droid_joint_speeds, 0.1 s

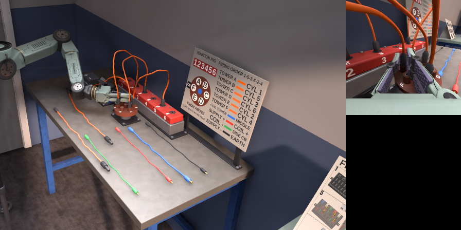R joints -25 101 113 126 18 -64 61, 732 -361 103, 77 -63 1, -63 -77 1, 14. Torso joints 603. Base. Camera 76 -1790 909, 47 73 -50, 86 -51 7

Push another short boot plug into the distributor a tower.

[0.00, 0.00, 0.00, 0.00, 0.00, 0.00, 0.00, 0.76, 0.000, 0.000, 0.000, 0.00]
